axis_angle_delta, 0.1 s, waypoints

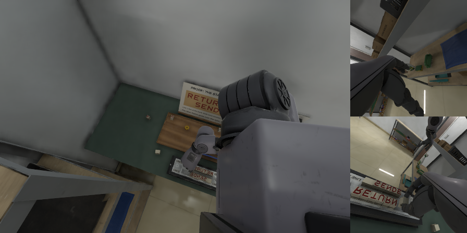R 97 -173 887, 1 3 -100, 45 89 4, 6, tips 15 31 124, 22 59 125, 5 45 63, -12 43 55, -28 41 51. L 276 281 932, -1 34 -94, -92 -37 -12, 96, tips 15 12 123, 26 -105 124, 5 -106 125, -16 -106 122, -40 -102 103. Base. Head -83 66. Camera 167 -59 1751, 5 -40 -91, -99 -12 0

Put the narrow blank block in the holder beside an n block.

right position: -0.1 0.0 -2.0; rotation: -0.25 0.04 0.97 0.6; gripper: 0.0; thumb: 0.2 1.5 -0.4; index: -0.1 -1.2 -0.4; middle: 0.0 -0.1 0.1; ring: 0.0 0.0 0.0; little: 0.0 -0.1 0.0
left position: 0.0 0.0 -0.1; thumb: 0.0 0.0 0.0; ring: 0.0 0.0 0.0
base: 0.0 0.0 0.0
head: 0.4 -0.1
